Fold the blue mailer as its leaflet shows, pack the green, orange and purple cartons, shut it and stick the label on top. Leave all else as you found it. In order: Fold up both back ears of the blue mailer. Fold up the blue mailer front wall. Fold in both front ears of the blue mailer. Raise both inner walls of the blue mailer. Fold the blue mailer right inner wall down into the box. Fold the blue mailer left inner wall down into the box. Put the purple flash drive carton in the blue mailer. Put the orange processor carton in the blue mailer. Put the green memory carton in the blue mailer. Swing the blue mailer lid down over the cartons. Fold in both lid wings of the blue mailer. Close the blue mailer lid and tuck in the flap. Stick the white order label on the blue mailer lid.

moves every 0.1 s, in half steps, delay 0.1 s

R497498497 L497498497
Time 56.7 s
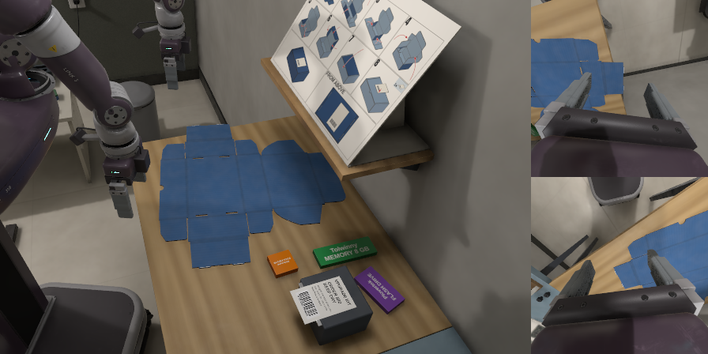C544 R441663405499600499505501600094e409546389 L448660522500600500505499600094e408555490

B501502506
B504508521
B507515538
L501500506 B509520549
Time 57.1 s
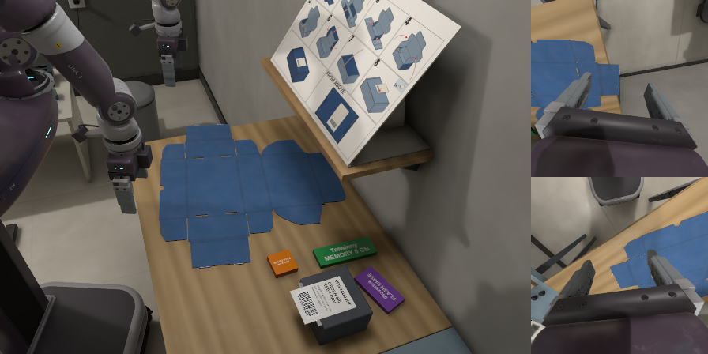C544 R443663413499600500499500600094e412546395 L442660530500600501499499600094e405555497

R501500506 B510522553
B509520547
B506514534
L496494491 B502506515
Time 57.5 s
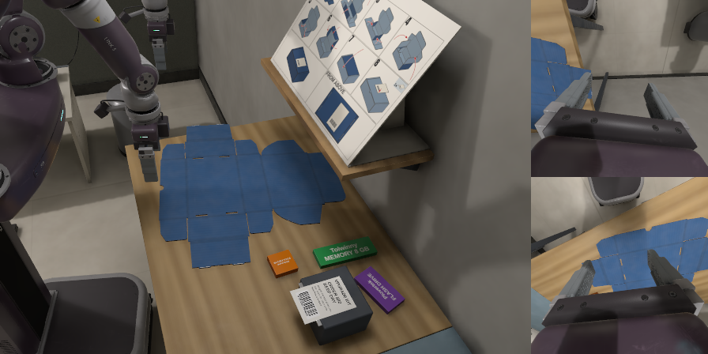C544 R446664435499600498485501599094e418546412 L430661551500600500485500599094e397555511

hold
hold
hold
hold
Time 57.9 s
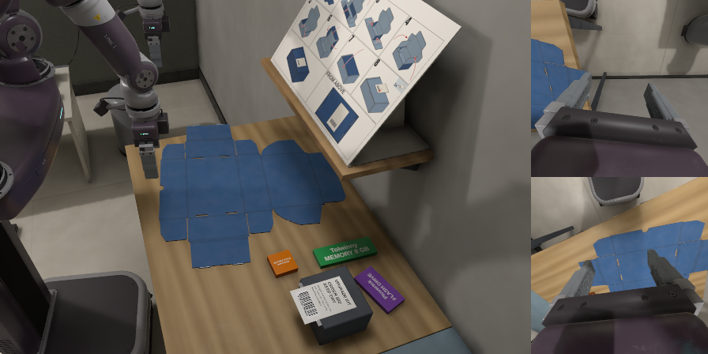C544 R446663434499600499485501599094e418546412 L429660550500600501485499599094e397555511

hold
hold
hold
hold
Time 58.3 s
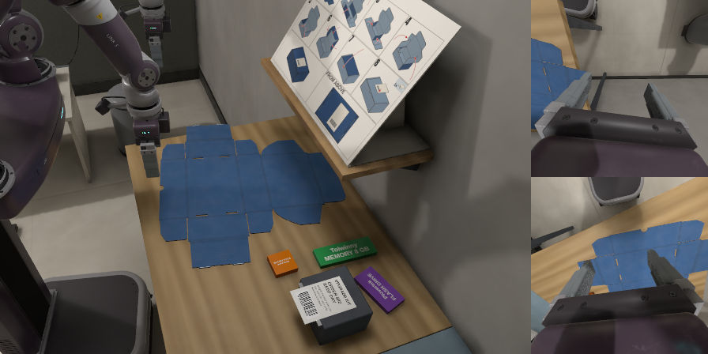C544 R446663435499600499485501599094e418546412 L429660551500600500485500599094e397555511

hold
R527510496500502500500 L523508483500502500500
R557520494502506499500 L551518463499504498500
R581532489503506501500 L574528446499506498500
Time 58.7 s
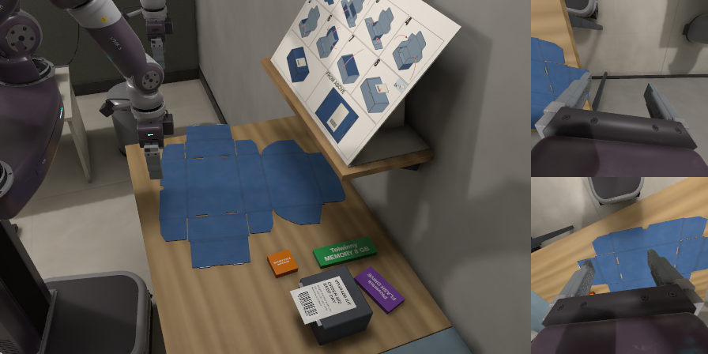C544 R452666434499600499487500599094e422549412 L435662547501600500486500599094e400556510

R597538486504506500500 L589534435497508499500
R603544485 L595538430497508499500
R604546487504502498500 L594538431497506497500
R602546488504502498500 L592540431
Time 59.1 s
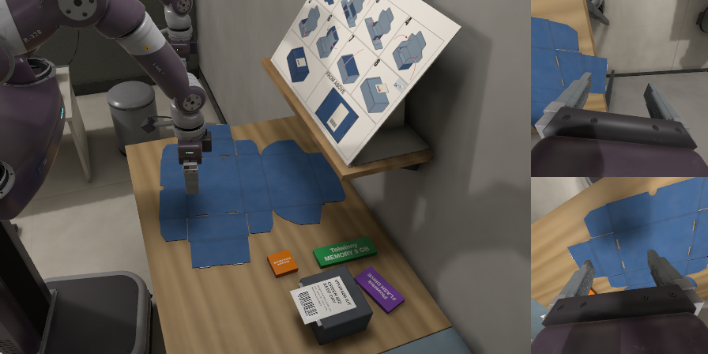C544 R474675432497600502490498599094e438562411 L455671532500600498492502600094e414564506

R600548487503500497500 L593540433498502496500
R599554485505498496500 L594544431497502497500
R595558487505498496500 L592544431497500497500
R590566489505496496500 L591548434497498497500
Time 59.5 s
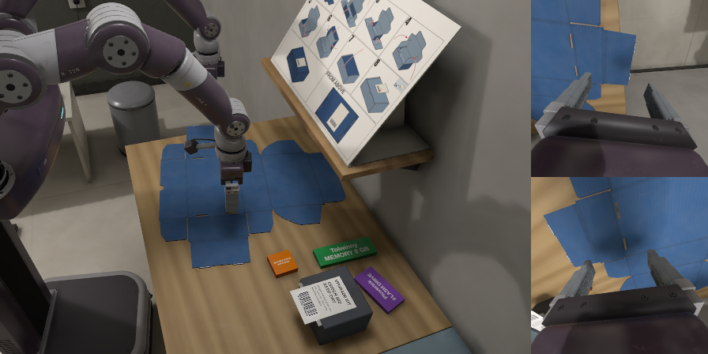C544 R496688429498600505490495599094e450581409 L476681518500600496492504600094e427576500

R580570492503494497500 L589554435497496497500
R552562494503494497500 L584562439497494497500
R524550495503496497500 L575568443497492499500
R510526498 L551562459497490499500
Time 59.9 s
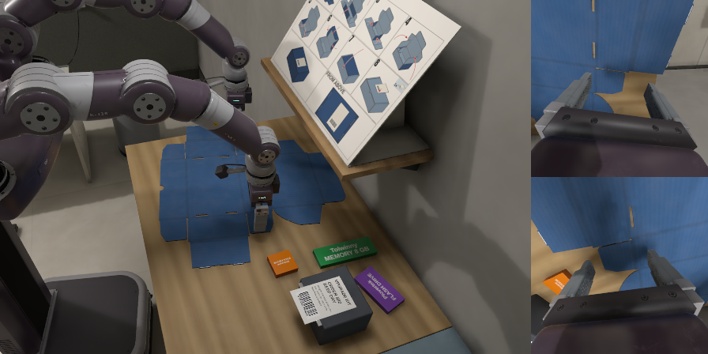C544 R508701428498600507486493599094e456601407 L494694505500600494488506599094e439596494

R502508499501498497500 L527550477498492496500
L509526491498496496500e509532500
L501506497e505510502
Le501504502
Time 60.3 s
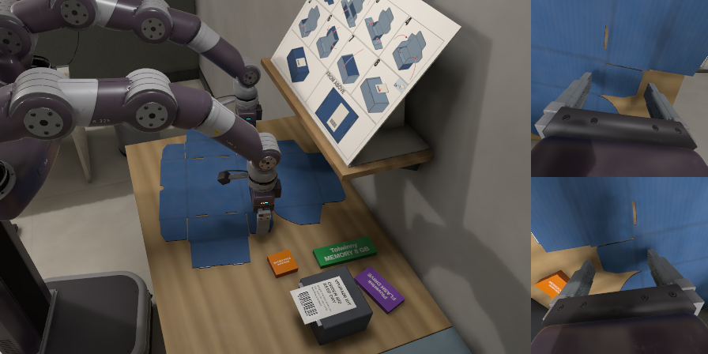C544 R508702428499600507485493599094e457602407 L498701502500600493484507599094e442604493

L500498500
hold
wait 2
R496496500 L497496499
R495494498
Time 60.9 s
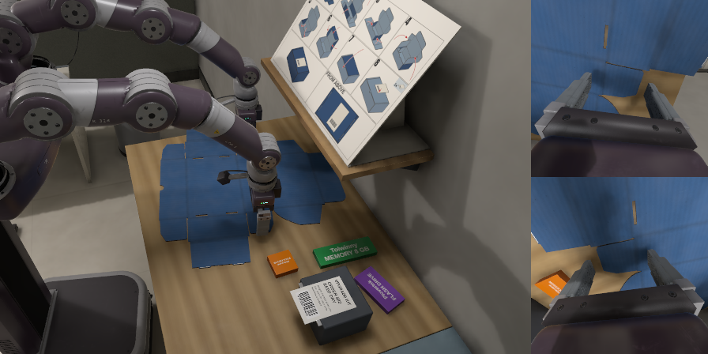C544 R508703428499600507485493599094e456602407 L498701502501600493484507599094e442604493

L497496499
hold
hold
hold
R497506499 L497504497
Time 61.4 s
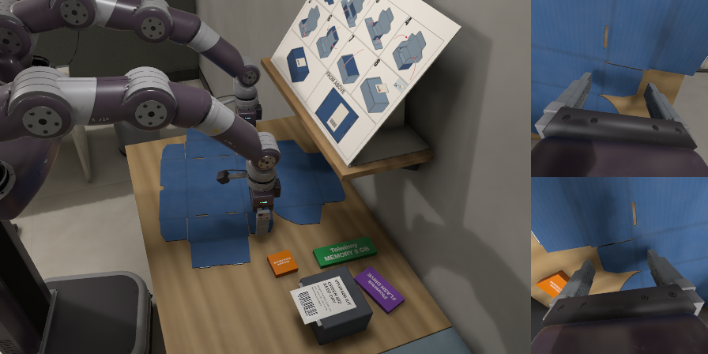C544 R508702428499600507485493599094e456601407 L498701502501600493484507599094e442604493

R495518503 L497514493
R495522503 L497518493
R497514499 L497514497
R497508499 L497506499
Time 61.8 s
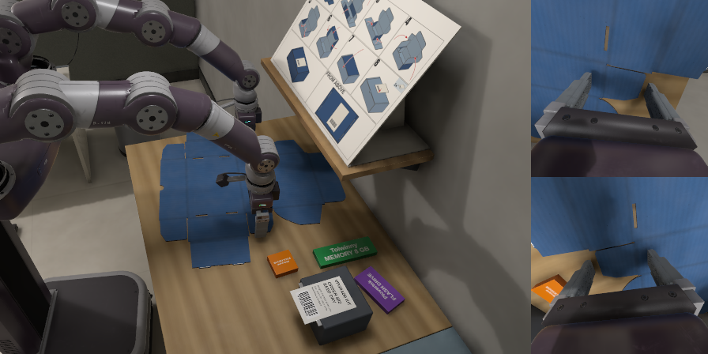C544 R508706429499600507485493599094e457605408 L498704501501600493484507599094e442607493

R497504499 L497502499
R497502499 L497502499
L497502499
L497502499
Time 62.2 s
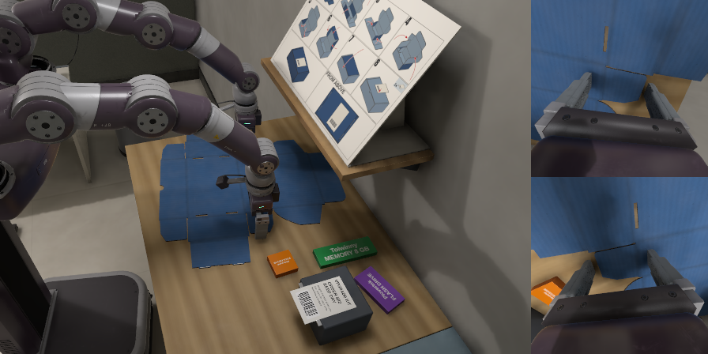C544 R508707429499600507485493599094e457605408 L498705501501600493484507599094e442608493

hold
R497502499502502499500 L497502499
hold
hold
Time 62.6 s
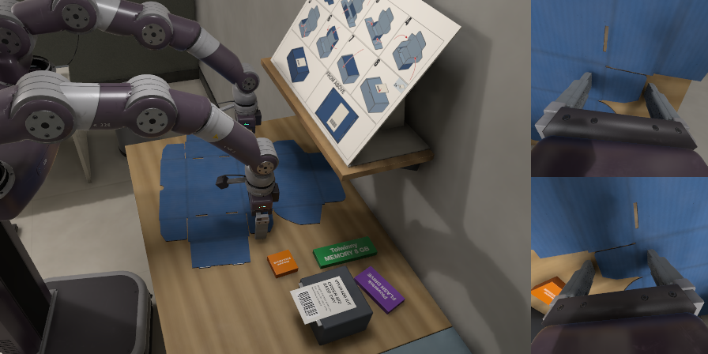C544 R508707429500600507485493599094e456605408 L498705501501600494484506599094e442608492

R496502506 L499502494
R494502511 L499502487
R495500513 L500500485
R495500509 L499500487
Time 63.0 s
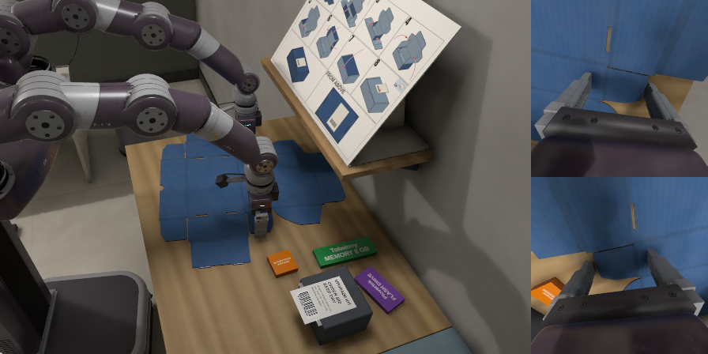C544 R507707430499600506485494599094e456605409 L498705500501600494484506599094e442608492

R492500497 L492500484
R487498486 L485500476
R482498480 L480498472
R481498478 L479496470
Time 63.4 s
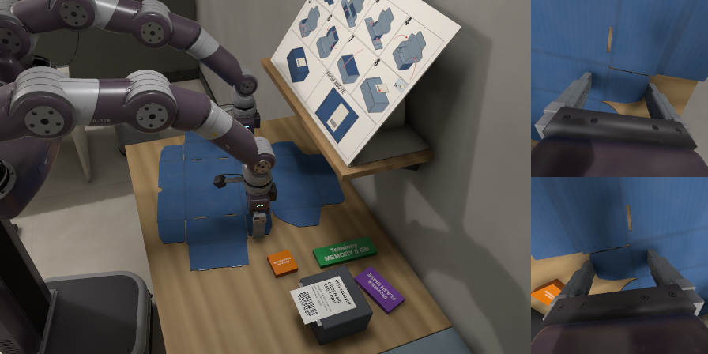C544 R505707428499600506485494599094e456602408 L496705497501600494485506599094e442605490

R481496478 L482496471
R482496480 L485496472
R483496482 L483496473
R485494481 L484494474
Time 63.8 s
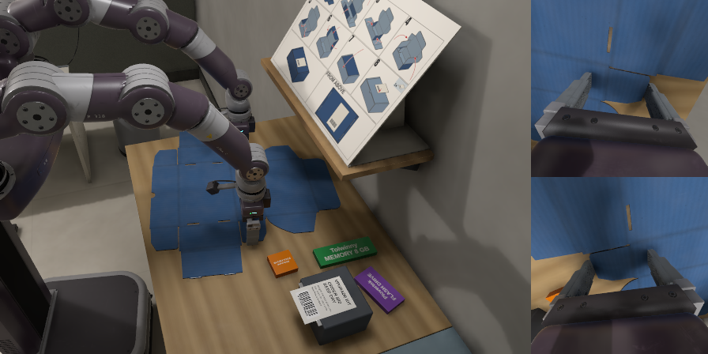C544 R502706423499600507485493599094e456598405 L493705491501600494485506599094e441601487

R483494482 L486494474
R482496480 L485494472
R482494480 L483494473
R485492481 L483492473
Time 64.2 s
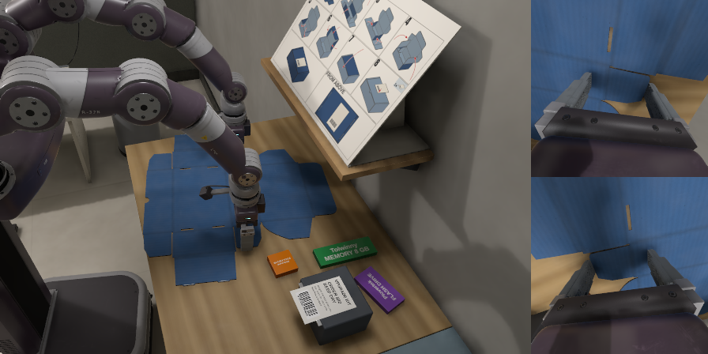C544 R499706418499600507485493599094e456594402 L490704486501600494485506599094e440598484

R484482483503500501500 L485484472
R483474486505500502500 L487474471496500500500
R488466499 L492466473493500499500
R493464510505500502486 L497464479493500499486
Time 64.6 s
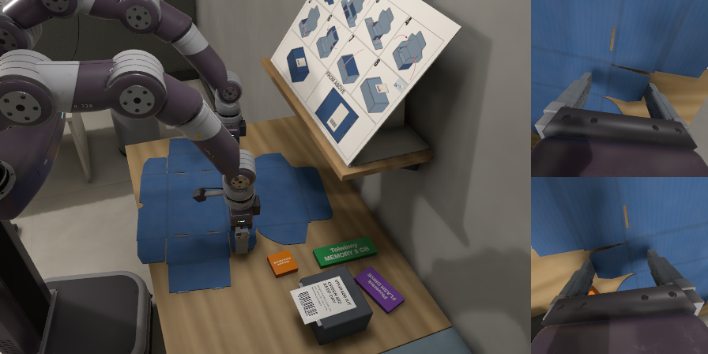C544 R496701415499600508485491599094e454588400 L487700482501600492485508598094e438592482

R496464515507500501500 L501464482493500499500
R494468516507500501476 L501466484491500500471
R494476520510500502500 L501476478488500499500
R493484528513500505484 L503484472487500500484
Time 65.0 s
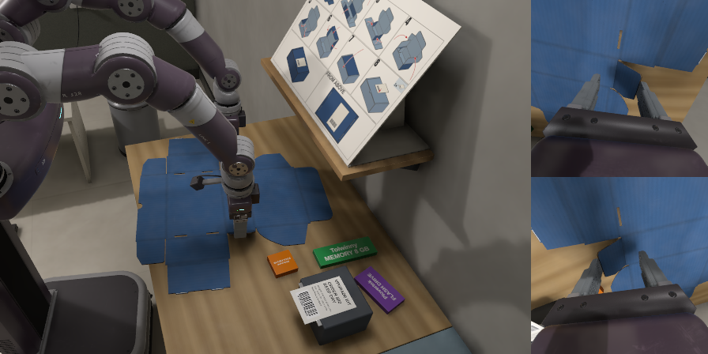C544 R496693417499599511485489598066e453582400 L488691479503599489484511598066e437586481

R493484532512502503500 L503486468487500500500
R493494536512502503489 L503494463487500500490
R492502541514500502500 L504502461486500498500
R491510544514500502490 L504510456487500500489
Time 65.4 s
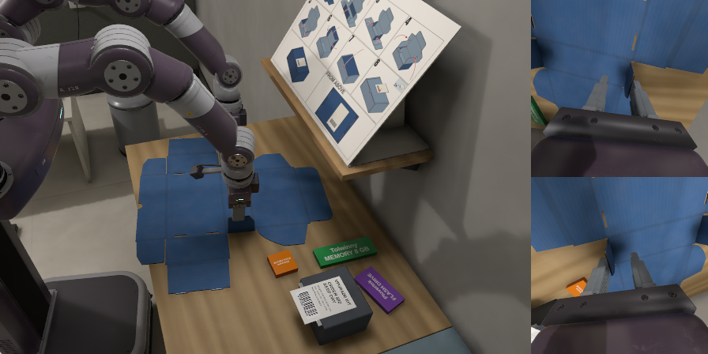C544 R494689424497598519486481597039e452580401 L489688472504598482485519597041e436584480

R492522539512500501500 L505522458487500500500
R494530534512500501500 L504530465488500499500
R495542528512500501500 L503542472488500499500
R497538528511500499500 L505538473490500498500
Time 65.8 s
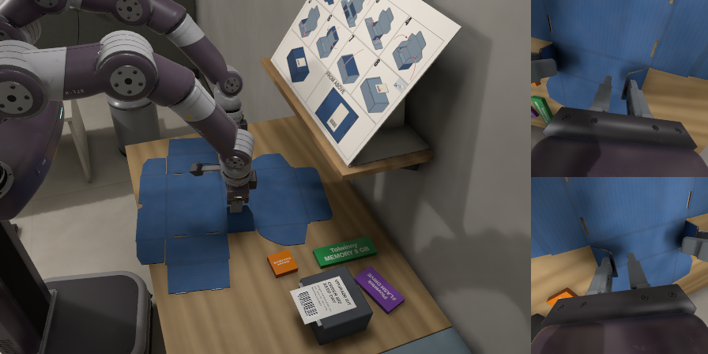C544 R493695432496596526486473595030e453586404 L490694464504596474485527595030e438590478

R494532520509500500500 L500532480493500499500
R494528511506500499500 L496526486495500498500
R496520506 L497520493
R498514505 L497514495
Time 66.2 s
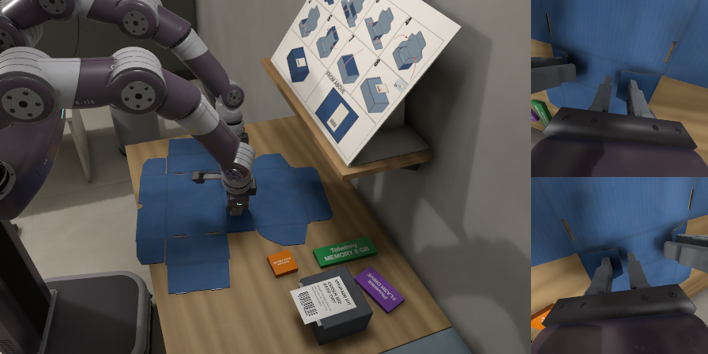C544 R493701435496595530486469594030e454592405 L491700461505595470485530594030e439595477

L501506497
L499502498
hold
hold
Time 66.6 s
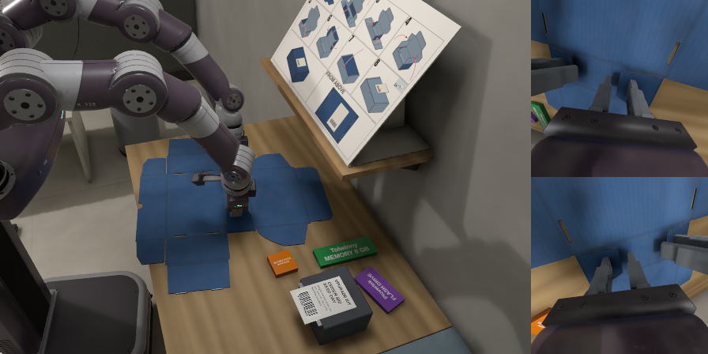C544 R493702435496595530486469594030e454592405 L491701461505595470485530594030e439596477

hold
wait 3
R497478495497498499500 L496478506503500501500
R499456489493498499500 L495458513507500501500
R502446475488500499500 L493446528512500501500
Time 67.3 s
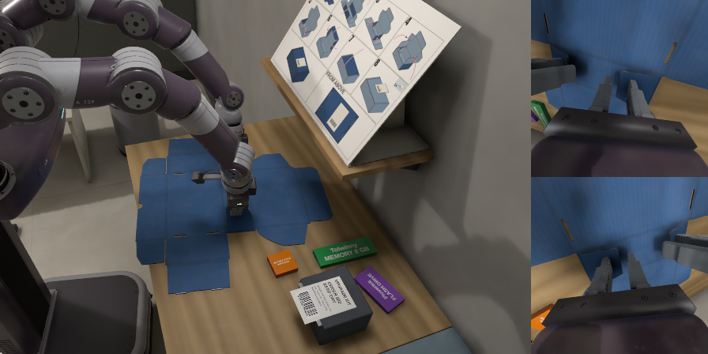C544 R493698434496596528485472595030e453588405 L490697462505596472485528595030e439592477

R504448461484500499500 L492448539517500503500
R505450454481500498500 L492450545520500504500
R497454455480494496540 L489452538519500502540
R455462464483464486540 L470458496517502499540
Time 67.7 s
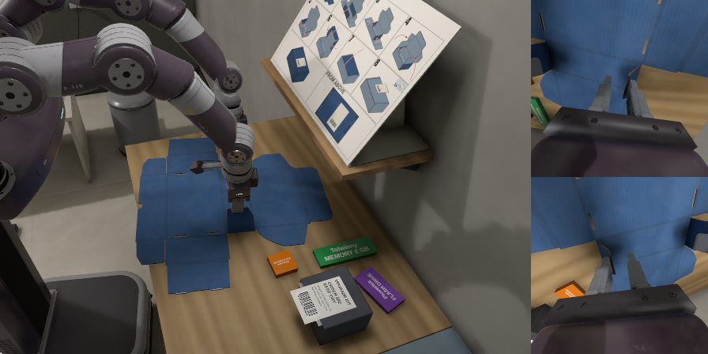C544 R494687425498599516483484597038e450578403 L489686471503599485484516598047e436582478

R406472473483430477540 L449472451514502498540
R381488476481414473525 L435500431514504496524
R377508477482412475500 L437532430514504496500
R378522479486408480500 L448562440513502494500
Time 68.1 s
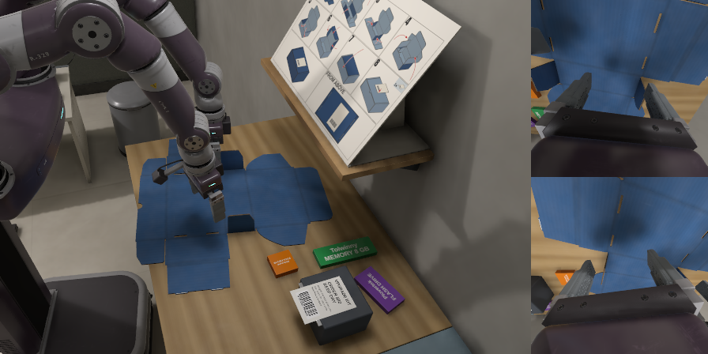C544 R471685420511599506430503572094e438564405 L476687458506600495487505599094e430575467

R380532483490406483500 L462576456510500493500
R385546485491408484500 L477568473506496495500
R393554488491412484500 L491550489505494496500
R426552492491432486500 L495526498
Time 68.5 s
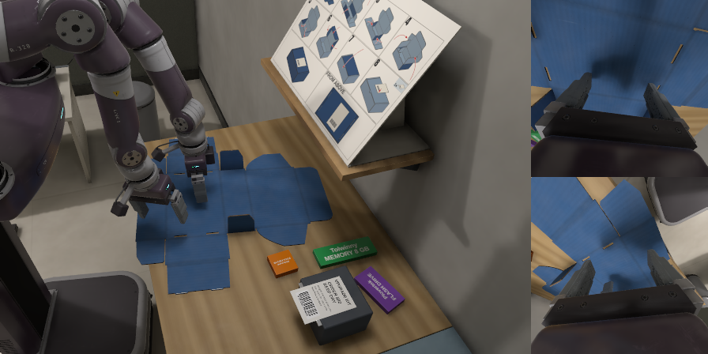C544 R446695416519598510402518508094e433568409 L471701451509600502485500599094e431584459

R461546496495454489500
R481528498497476495500
R493508499
R500500500500500500500 L500498500
